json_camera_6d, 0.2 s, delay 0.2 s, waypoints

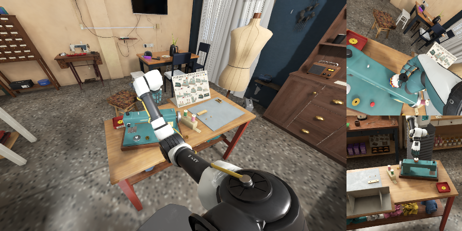R -124 -78 724, -2 77 64, -18 -63 75, 20, tips 15 29 124, 21 63 125, 4 65 126, -12 58 121, -28 61 109. Base. Head -39 38. Camera 682, 2 -77 -64
{"arm": {"position": [-0.124, -0.078, 0.724], "rotation": [-0.984, 0.102, -0.148, -0.179, -0.633, 0.753], "gripper": 0.020, "thumb": [0.015, 0.029, 0.124], "index": [0.021, 0.063, 0.125], "middle": [0.004, 0.065, 0.126], "ring": [-0.012, 0.058, 0.121], "little": [-0.028, 0.061, 0.109]}, "base": [0.000, 0.000, 0.000], "head": [-0.686, 0.670]}

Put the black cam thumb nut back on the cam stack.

{"arm": {"position": [-0.122, -0.075, 0.727], "rotation": [-0.984, 0.104, -0.145, -0.178, -0.634, 0.753], "gripper": 0.006, "thumb": [0.016, 0.042, 0.121], "index": [0.020, 0.057, 0.123], "middle": [0.004, 0.060, 0.124], "ring": [-0.012, 0.059, 0.121], "little": [-0.028, 0.061, 0.109]}, "base": [0.000, 0.000, 0.000], "head": [-0.686, 0.670]}
